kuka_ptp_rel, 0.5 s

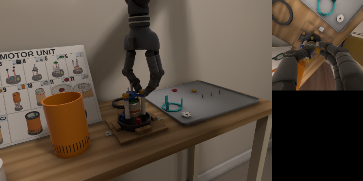R joints 95 27 -118 127 -67 -12 -4, 526 -78 135, -1 0 -100, -98 -19 1, 11, tips 0 -19 176, 15 12 178, -15 17 178. Torso joints 897. Base. Camera 163 308 307, 68 -66 -32, -71 -70 -7

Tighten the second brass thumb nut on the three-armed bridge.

PTP_REL {A1 -1.70, A2 0.35, A3 1.80, A4 0.57, A5 -1.80, A6 -1.12, A7 45.90}
GRIP(0.0)
SET_thumb({thumb_x 0.0, thumb_y 7.4, thumb_z -2.7})
SET_index({index_x 0.0, index_y -5.9, index_z -2.2})
SET_middle({middle_x 0.0, middle_y -6.7, middle_z -1.9})
SET_torso({t1 1.9})
